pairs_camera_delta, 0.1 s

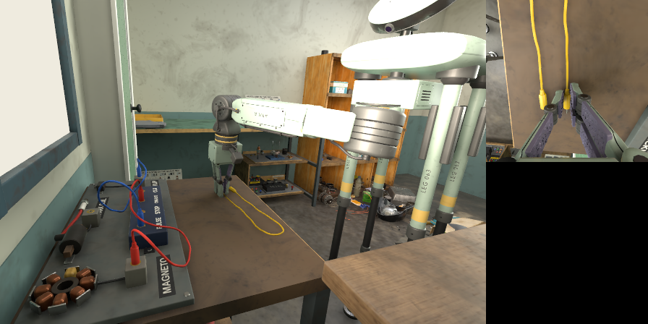R -63 82 767, -10 94 34, -87 9 -49, 10. Base. Camera 310, 5 -96 -27

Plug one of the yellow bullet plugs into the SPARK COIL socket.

position x=+1 y=+2 z=+1 rotation rx=+0.2 ry=+0.1 rz=-0.3 grip=-10 | base forward=+0 left=+0 turn_left=+0.0
